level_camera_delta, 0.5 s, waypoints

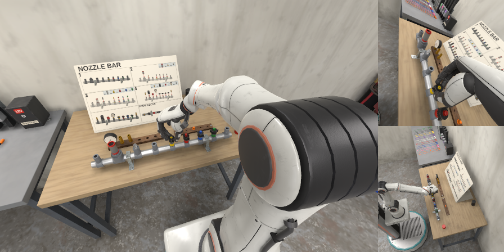R -86 559 502, 1 100 0, -91 1 41, 22, tips 22 42 176, 34 86 178, 9 85 178, -14 61 80, -31 59 72. Base. Camera 681, 0 70 72, 100 0 0

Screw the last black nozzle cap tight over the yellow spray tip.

R500509500500500500485t499512497i499494498m500495498r500500500l501500500
